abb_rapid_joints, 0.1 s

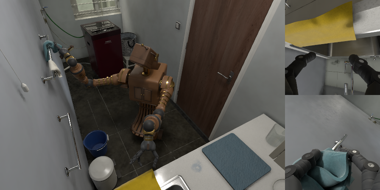R joints 70 62 95 -60 -81 155, 258 -749 1366, -43 -82 36, -69 4 -72, 36, tips 0 -32 145, 23 103 129, 0 21 147, -23 102 129. L joints 82 -1 49 -12 -84 -78, 876 272 1012, 72 19 -67, -26 97 0, 62, tips 0 41 145, 23 -103 129, 0 -39 146, -23 -101 131. Torso joints 478. Camera 1314 395 1998, -70 -24 -67, -32 95 -1
T_ROB_R: MoveAbsJ [69.6,62.2,94.6,-60.1,-81.3,155.1], vmax, fine, tool0;
T_ROB_R: g_MoveTo 35.7;
T_ROB_R: Set_thumb [0.0,-32.0,145.1];
T_ROB_R: Set_index [23.0,102.7,129.1];
T_ROB_R: Set_middle [0.0,21.4,146.7];
T_ROB_R: Set_ring [-23.0,102.1,128.9];
T_ROB_L: MoveAbsJ [81.7,-0.9,49.1,-11.9,-84.1,-78.1], vmax, fine, tool0;
T_ROB_L: g_MoveTo 62.5;
T_ROB_L: Set_thumb [0.0,40.9,145.1];
T_ROB_L: Set_index [23.0,-102.6,129.0];
T_ROB_L: Set_middle [0.0,-39.3,146.5];
T_ROB_L: Set_ring [-23.0,-100.7,130.9];
Set_torso [477.6];

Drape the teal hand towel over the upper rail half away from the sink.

T_ROB_R: MoveAbsJ [69.4,62.6,94.7,-59.8,-81.5,155.2], vmax, fine, tool0;
T_ROB_R: g_MoveTo 26.8;
T_ROB_R: Set_thumb [0.0,-27.0,145.1];
T_ROB_R: Set_index [23.0,102.2,128.9];
T_ROB_R: Set_middle [0.0,16.4,146.7];
T_ROB_R: Set_ring [-23.0,102.2,128.8];
T_ROB_L: MoveAbsJ [81.7,-1.0,49.0,-11.9,-84.0,-78.1], vmax, fine, tool0;
T_ROB_L: Set_thumb [0.0,41.3,145.5];
T_ROB_L: Set_index [23.0,-103.1,129.4];
T_ROB_L: Set_middle [0.0,-39.2,146.6];
T_ROB_L: Set_ring [-23.0,-103.4,128.4];
